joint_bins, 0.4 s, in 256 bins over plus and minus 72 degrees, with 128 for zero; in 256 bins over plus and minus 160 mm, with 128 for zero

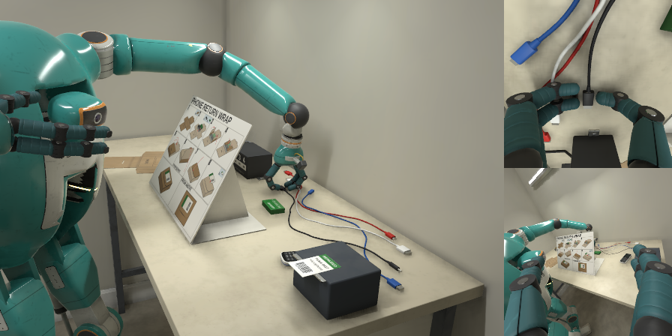R joints 22 42 40 109 -57 94 -112, 364 -309 360, 26 96 -9, 92 -28 -27, 126, tips 0 -75 146, 12 74 147, -12 74 147. L joints 81 61 -98 63 103 -71 57, 509 420 2, -15 8 -99, -75 -66 6, 20, tips 0 19 129, 12 -19 130, -12 -18 131. Torso joints 480. Base. Camera 783 -806 497, -27 91 -32, 96 29 1

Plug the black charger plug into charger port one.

128 128 128 128 128 128 128 255 128 128 128 128 128 128 128 128 128 128 128 128 128 128 128 128 16 128 126 128 128 131 128 128 132 128 128 128 128 128
